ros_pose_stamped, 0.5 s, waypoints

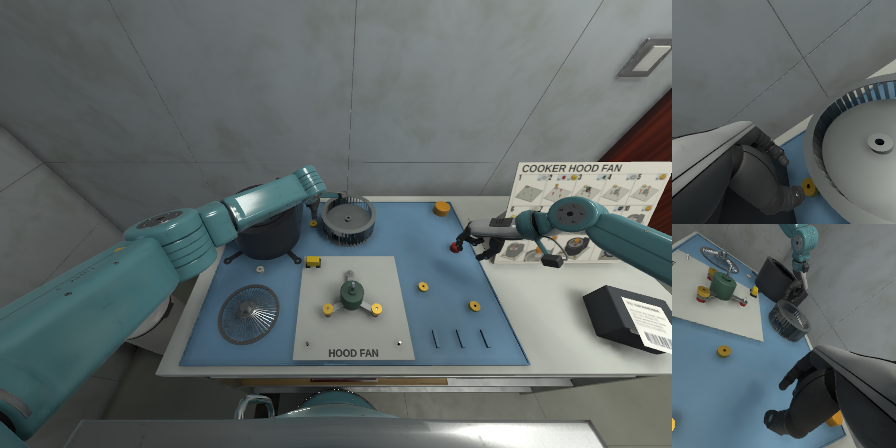R 471 -358 904, 0 0 -100, 63 78 0, 19, tips 15 23 124, 16 71 125, 6 43 74. L 647 77 879, 0 0 -100, -97 -25 0, 20, tips 16 -22 124, 15 -72 126, 6 -43 74. Base. Head 0 49. Camera 132 0 1402, 66 0 -75, 0 -100 0
right_pose: {position: {x: 0.4710, y: -0.3580, z: 0.9041}, orientation: {x: -0.334, y: -0.943, z: 0.000, w: 0.001}}
right_gripper: {position: 0.0194}
right_thumb: {thumb_x: 0.0149, thumb_y: 0.0226, thumb_z: 0.1240}
right_index: {index_x: 0.0155, index_y: 0.0708, index_z: 0.1252}
right_middle: {middle_x: 0.0064, middle_y: 0.0432, middle_z: 0.0741}
left_pose: {position: {x: 0.6470, y: 0.0768, z: 0.8792}, orientation: {x: -0.791, y: 0.612, z: -0.002, w: 0.001}}
left_gripper: {position: 0.0204}
left_thumb: {thumb_x: 0.0156, thumb_y: -0.0222, thumb_z: 0.1239}
left_index: {index_x: 0.0150, index_y: -0.0718, index_z: 0.1255}
left_middle: {middle_x: 0.0062, middle_y: -0.0434, middle_z: 0.0741}
base: {forward: 0.0000, left: 0.0000, turn_left: 0.000}
head: {pan: 0.000, tilt: 0.850}

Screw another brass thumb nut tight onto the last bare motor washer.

right_pose: {position: {x: 0.4709, y: -0.3577, z: 0.9039}, orientation: {x: -0.334, y: -0.943, z: 0.000, w: 0.002}}
right_gripper: {position: 0.0199}
right_thumb: {thumb_x: 0.0142, thumb_y: 0.0221, thumb_z: 0.1240}
right_index: {index_x: 0.0159, index_y: 0.0715, index_z: 0.1253}
right_middle: {middle_x: 0.0064, middle_y: 0.0432, middle_z: 0.0742}
left_pose: {position: {x: 0.6470, y: 0.0771, z: 0.8787}, orientation: {x: -0.791, y: 0.612, z: -0.001, w: 0.001}}
left_gripper: {position: 0.0205}
left_thumb: {thumb_x: 0.0162, thumb_y: -0.0215, thumb_z: 0.1239}
left_index: {index_x: 0.0149, index_y: -0.0712, index_z: 0.1248}
left_middle: {middle_x: 0.0061, middle_y: -0.0440, middle_z: 0.0739}
base: {forward: -0.0005, left: 0.0004, turn_left: 0.000}
head: {pan: -0.003, tilt: 0.852}
